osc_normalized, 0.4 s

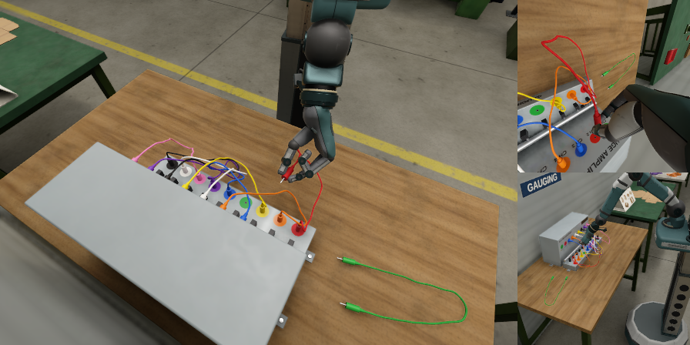R 656 94 1034, 66 -47 -58, 16 85 -50, 2, tips 16 35 125, 16 58 125, 7 45 64. Camera 929 135 1447, -51 -20 -83, -35 94 -1

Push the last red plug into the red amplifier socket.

[0.391, -0.008, -0.107, -0.173, 0.194, 0.162, 0.99, 0.007, 0.019, -0.007, 0.005, -0.016, -0.008, 0.000, 0.000, -0.009]
